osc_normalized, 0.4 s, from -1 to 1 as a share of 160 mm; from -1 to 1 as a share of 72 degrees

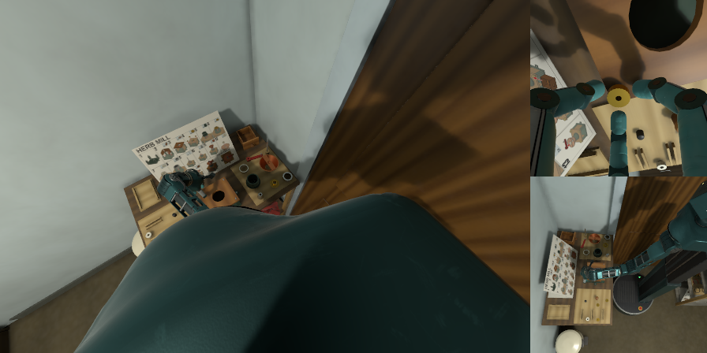R 522 53 912, 2 0 -100, -68 74 -1, 34, tips 0 -26 152, 22 13 152, -22 13 152. Base. Camera 83 -34 1702, 38 -25 -89, -55 -84 0

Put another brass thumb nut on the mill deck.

[0.005, -0.002, -0.003, -0.015, 0.000, 0.458, 0.53, 0.000, 0.000, 0.000, 0.000, 0.000, 0.000, 0.000, 0.000, 0.000, 0.000, 0.000, 0.000]
